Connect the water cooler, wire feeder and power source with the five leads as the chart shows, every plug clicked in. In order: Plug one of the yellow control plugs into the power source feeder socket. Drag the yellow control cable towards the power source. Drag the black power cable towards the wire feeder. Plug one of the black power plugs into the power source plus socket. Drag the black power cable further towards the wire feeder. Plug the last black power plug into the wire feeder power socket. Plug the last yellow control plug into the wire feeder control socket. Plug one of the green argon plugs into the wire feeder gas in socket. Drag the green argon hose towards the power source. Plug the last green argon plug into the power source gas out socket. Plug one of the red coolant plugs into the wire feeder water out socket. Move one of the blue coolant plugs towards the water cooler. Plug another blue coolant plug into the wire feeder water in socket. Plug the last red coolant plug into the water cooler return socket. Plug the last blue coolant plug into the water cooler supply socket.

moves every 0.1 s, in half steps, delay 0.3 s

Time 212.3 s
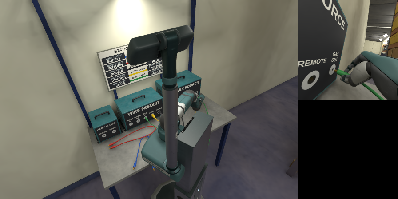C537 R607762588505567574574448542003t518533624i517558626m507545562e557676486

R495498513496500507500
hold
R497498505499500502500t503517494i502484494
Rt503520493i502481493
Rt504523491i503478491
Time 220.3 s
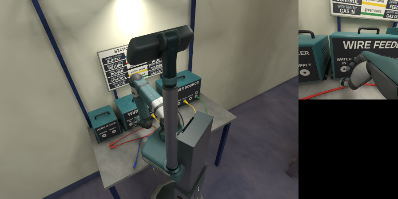C537 R436751494435576506497490599017t515525624i515570626m506543574e465629473

R399504451492478498500
R406516455492480498500
R417532460492484498500
R447558473
R475572487498496499500
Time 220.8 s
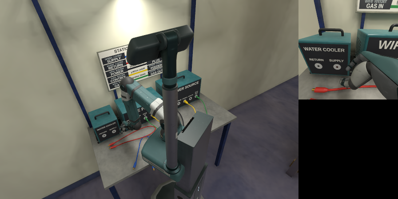C537 R411753481437577488478498598017t515525624i515570626m506543574e454627460

R494554495500498500500
hold
hold
hold
hold
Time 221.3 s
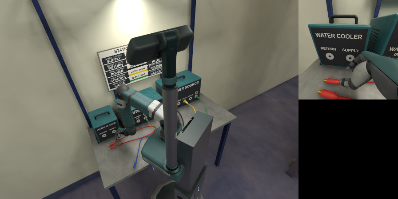C537 R403765477438577483473500596017t515525624i515570626m506543574e447639458

hold
R484514492503494499500
R468526484504488497500
R461534480505486496500
R464534482506488496500
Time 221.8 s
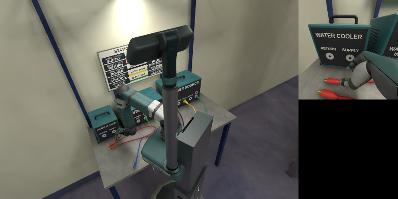C537 R402766477438577483472499596017t515525624i515570626m506543574e446640458

R476532485504490497500
R487532491503494499500
R493530496
R498528499
R502516501
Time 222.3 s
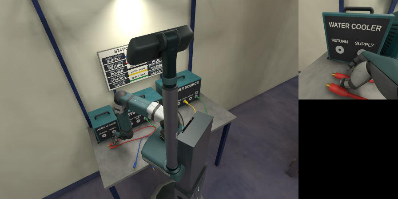C537 R395775472442579480463497593017t515525624i515570626m506543574e442648455

hold
Rt497498501
Rt496498501
Rt496502501i499494500
Rt497503500i500494500
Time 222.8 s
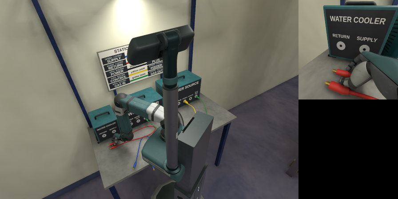C537 R395778472442579480463497593015t518526624i515570626m506543574e442652455

R499508502t497504500i500494500
Rt497505500i500493500
Ri500494500
Rt497505500i501493500
Rt497506499i501492499
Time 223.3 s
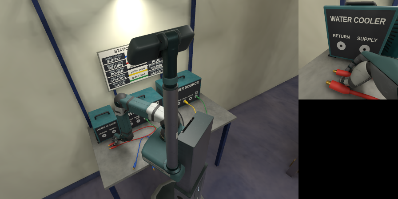C537 R394778472442579480463496593010t518529625i515564626m506543574e442652455

R502508501t498508498i502490497m500500499
Rt499521492i504478491m500500497
Rt501532485i506468483
Rt500535484i505467482m500500497
Ri504467482m500500497
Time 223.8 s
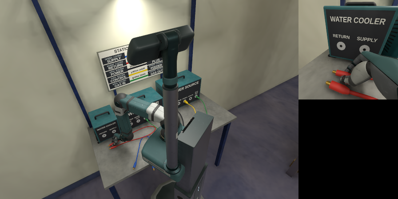C537 R395778472442579480463496593005t519531625i517559626m506543573e442652455

R501504503m500500497
R503494504t501534484m500500497
R504482502m500500497
R507464504500502500500t501532486i506470485m500500497
R514454503t499524491i504477490m500500497
